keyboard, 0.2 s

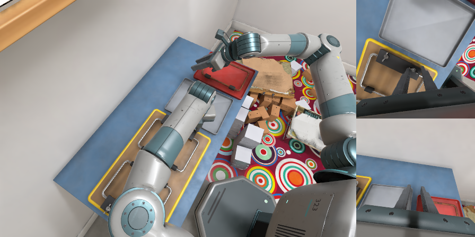R 101 607 567, -58 74 35, 51 0 86, 34. L 77 680 277, 0 100 0, 100 0 8, 36. Camera 735, 2 90 43, 100 -3 0

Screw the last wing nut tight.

L> a4
